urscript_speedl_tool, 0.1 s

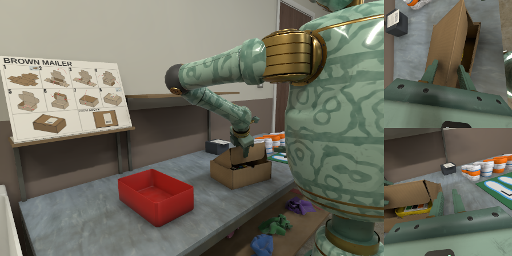R 396 282 1006, -45 18 88, 88 -7 46, 21. L 215 273 962, 16 79 59, 40 49 -77, 47. Base. Camera 422, 0 17 99, 100 2 0

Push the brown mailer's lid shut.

speedl(in_tool([0.088, 0.100, 0.074, 0.01, 0.11, -0.66]), a=5) # right
rq_move(206) # right
speedl(in_tool([-0.012, 0.056, 0.031, 0.43, 0.01, 0.20]), a=5) # left
rq_move(147) # left
set_base([0.000, 0.000, 0.00])
